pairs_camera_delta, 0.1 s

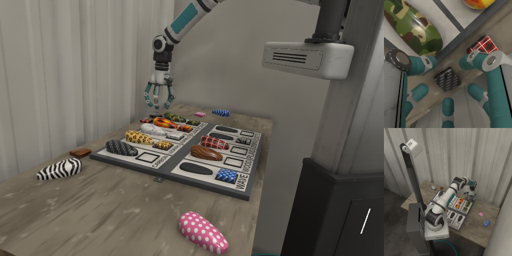R -144 -106 1126, -10 95 29, -89 -22 41, 58, tips 0 -37 146, 35 -11 147, 22 30 147, -22 30 146, -35 -12 147. Base. Camera 330, 9 -95 -31

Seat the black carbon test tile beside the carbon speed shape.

position x=-4 y=-1 z=+23 rotation rx=+0.4 ry=+0.0 rz=+0.2 grip=+1 thumb thumb_x=+0 thumb_y=+0 thumb_z=+0 index index_x=+0 index_y=+0 index_z=+0 middle middle_x=+0 middle_y=+0 middle_z=+0 ring ring_x=+0 ring_y=+0 ring_z=+0 little little_x=+0 little_y=+0 little_z=+0 | base forward=+0 left=+0 turn_left=+0.0
